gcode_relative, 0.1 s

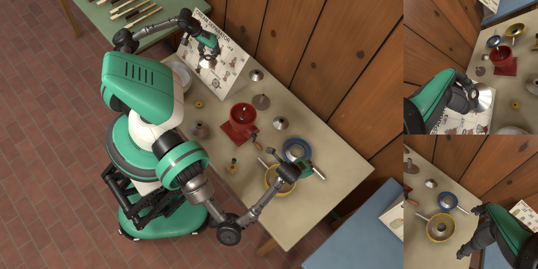R 416 -436 281, 0 0 -100, 100 0 0, 96, tips 15 -12 123, 21 106 124, 4 106 125, -13 107 122, -28 104 102. L 465 194 334, 0 0 -100, -70 71 0, 26, tips 16 -26 124, 21 -68 126, 4 -66 125, -12 -60 122, -28 -62 110. Base. Camera -149 -581 1502, 27 36 -89, 81 -59 1

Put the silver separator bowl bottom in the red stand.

T2 G91 G1 X0.0 Y0.0 Z0.0 A0.0 B0.0 C0.0 S11.5
M100 (base) 6.5 -8.0 1.0
